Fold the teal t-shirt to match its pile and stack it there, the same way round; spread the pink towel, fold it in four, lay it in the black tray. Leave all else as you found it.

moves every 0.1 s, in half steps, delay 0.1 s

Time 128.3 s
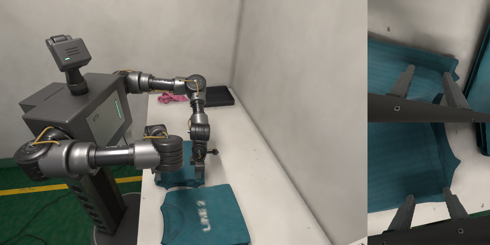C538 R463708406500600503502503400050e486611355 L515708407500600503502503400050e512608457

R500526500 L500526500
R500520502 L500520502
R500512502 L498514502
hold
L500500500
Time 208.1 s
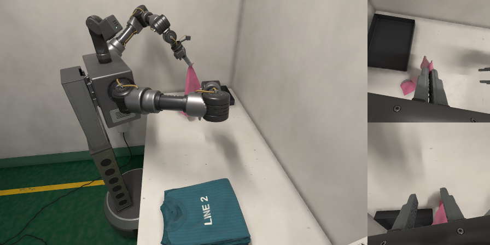C538 R527674487495591542404507473041e528594398 L509613550557582506504505400004e434548593

hold
hold
hold
R500498500 L500498500
R500492500 L500492500
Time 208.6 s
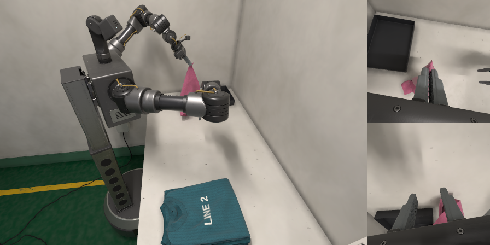C538 R527674487495591542404507473041e528594398 L509613550557582506504505400004e434548593

R500480500e500480500 L500480500e500480498
R500466500e500464500 L498466500e500464498
R500454500e500452500 L498452500e500452498
R498446498e500450500 L498444500e498450498
R498444500e500448500 L500442500e498448498
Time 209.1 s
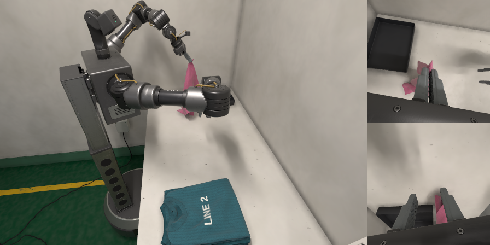C538 R527665487495591542404507473041e528586398 L509604550557582506504505400004e433540593

R498446500e500450500 L500446500e498450498
R500456500e500456502 L500456500e500456500
R500456500e500456500 L500456500e500456500
R500458500e500456500 L500458500e500456500
R500456500e500456500 L498456500e500456500
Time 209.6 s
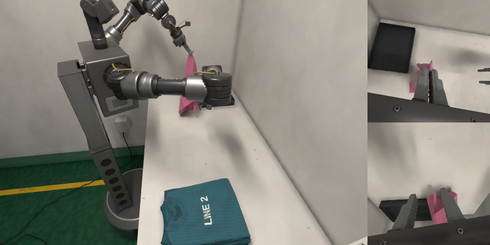C538 R527653487495591542404507473041e528574398 L509592550557582506504505400004e433528593

R500456500e500456500 L498456500e500456500
R498454500e500456500 L498454500e500456500
R498454500e500456500 L500454500e500454500
R500456500e500456500 L500454500e500454500
R500458500e500456500 L500456500e502456500
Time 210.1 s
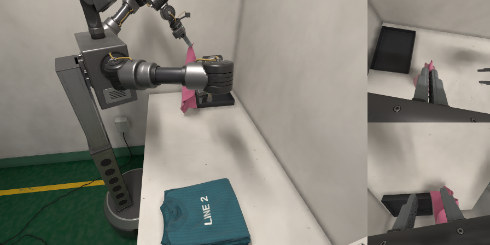C538 R527642487495591542404507473041e528563398 L509581550557582506504505400004e433517593

R500462500e502458502 L500462500e504458500
R500472500e502468502 L500474500e504466500
hold
hold
L500498500
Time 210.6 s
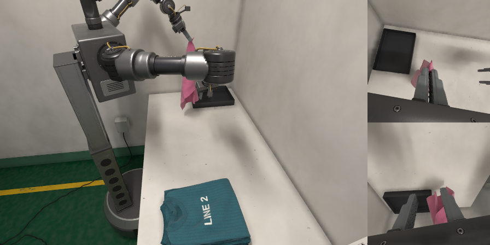C538 R527637487495591542404507473041e528557398 L509576550557582506504505400004e434511593

hold
hold
R498498500 L498498500
hold
hold
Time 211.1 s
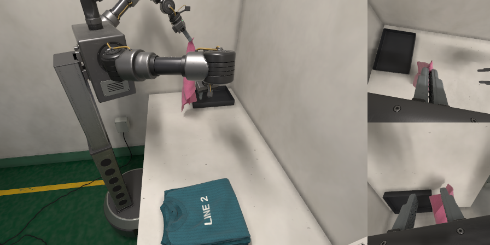C538 R527636487495591542404507473041e528557398 L509576550557582506504505400004e433511593

hold
hold
hold
hold
hold
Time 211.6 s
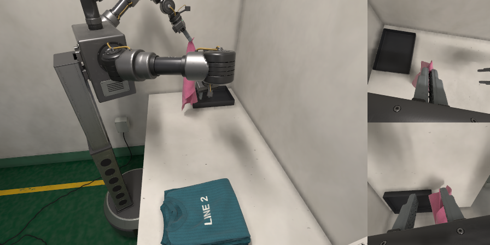C538 R527636487495591542404507473041e528557398 L509576550557582506504505400004e433511593

hold
hold
hold
hold
hold
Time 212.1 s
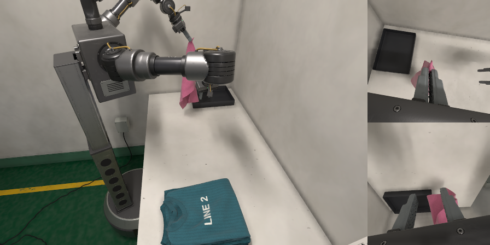C538 R527636487495591542404507473041e528557398 L509576550557582506504505400004e433511593

hold
hold
hold
hold
hold
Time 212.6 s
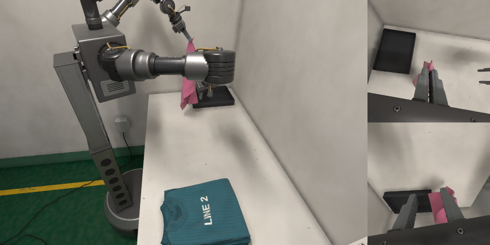C538 R527636487495591542404507473041e528557398 L509576550557582506504505400004e433511593

hold
hold
hold
hold
hold
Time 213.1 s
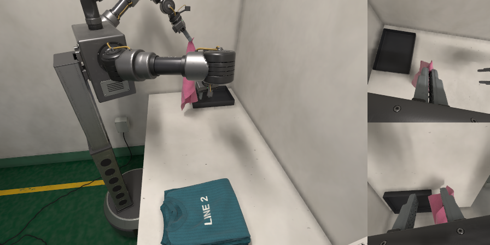C538 R527636487495591542404507473041e528557398 L509576550557582506504505400004e433511593

hold
hold
hold
hold
hold
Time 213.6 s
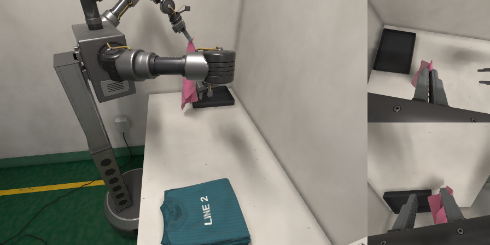C538 R527636487495591542404507473041e528557398 L509576550557582506504505400004e433511593

hold
hold
hold
hold
hold
